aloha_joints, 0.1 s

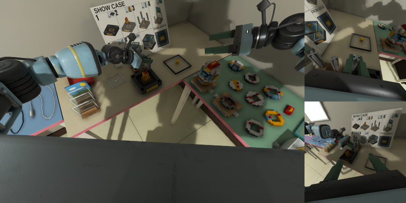R joints 110 58 -86 91 -39 41 -63, 607 -199 251, 33 85 -41, 93 -36 0, 80. L joints 102 29 -93 75 -81 19 -22, 685 46 98, 49 -69 -53, -81 -58 0, 15. Torso joints 398. Base. Head 3 60. Camera 183 3 525, 50 3 -87, 5 -100 0
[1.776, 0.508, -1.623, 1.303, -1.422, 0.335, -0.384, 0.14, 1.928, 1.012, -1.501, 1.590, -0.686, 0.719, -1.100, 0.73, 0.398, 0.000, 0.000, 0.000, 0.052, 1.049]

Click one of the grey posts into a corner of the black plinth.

[1.807, 0.512, -1.645, 1.319, -1.445, 0.356, -0.331, 0.00, 1.931, 1.015, -1.501, 1.594, -0.687, 0.718, -1.097, 0.73, 0.398, 0.000, 0.000, 0.000, 0.054, 1.048]
